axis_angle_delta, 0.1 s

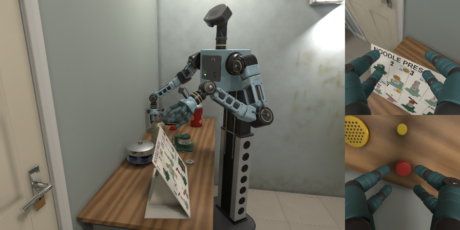R 262 -602 70, 0 0 -100, 22 98 0, 36, tips 19 -26 131, 19 26 131, -19 26 131, -19 -26 131. L 501 280 380, 82 0 -57, 0 -100 0, 67, tips 19 42 131, 19 -42 131, -19 -42 131, -19 42 131. Base. Camera 901 1163 684, -40 -87 -28, -91 42 -1

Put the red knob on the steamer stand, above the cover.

right position: 0.0 0.1 -0.4; gripper: 3.6; index: 0.0 0.0 0.0; middle: 0.0 0.0 0.0; ring: 0.0 0.0 0.0
left rotation: -0.97 -0.25 0.03 0.1; gripper: 6.7; thumb: 0.0 0.0 0.0; index: 0.0 0.0 0.0; middle: 0.0 0.0 0.0; ring: 0.0 0.0 0.0
base: 0.0 0.0 0.0
